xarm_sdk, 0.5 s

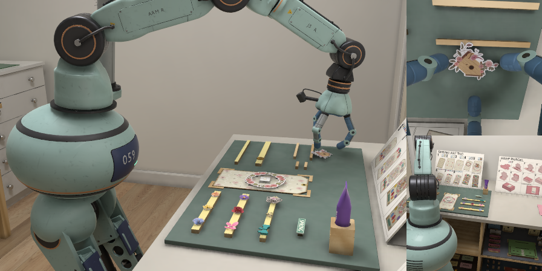R 570 235 50, -16 0 -99, 45 89 -7, 64, tips 0 -40 142, 34 20 142, -34 20 142. Base. Camera 588 -985 446, -28 91 -30, 96 28 -2
arm.set_servo_cartesian([569.7, 235.4, 49.5, -175.8, -8.3, 152.3])
arm.set_gripper_position(380)
arm.move_thumb(0.0, -39.5, 141.7)
arm.move_index(34.5, 20.2, 141.6)
arm.move_middle(-34.3, 20.1, 142.0)
base.move(0.0, 0.0, 0.0)

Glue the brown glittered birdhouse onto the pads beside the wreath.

arm.set_servo_cartesian([568.3, 231.6, 40.2, -176.2, -8.6, 153.2])
arm.set_gripper_position(322)
arm.move_thumb(0.0, -34.4, 137.4)
arm.move_index(30.1, 17.0, 137.1)
arm.move_middle(-30.1, 18.0, 137.5)
base.move(-0.1, 0.2, 0.0)
